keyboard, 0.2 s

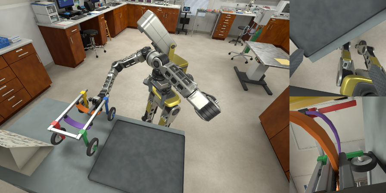R -349 726 606, -27 0 -96, -6 100 2, 6. L 86 495 553, 0 100 0, -50 0 87, 110. Base. Camera 883, 3 67 74, 100 -5 0

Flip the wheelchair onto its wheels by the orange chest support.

R> f4 k1 l3 x6
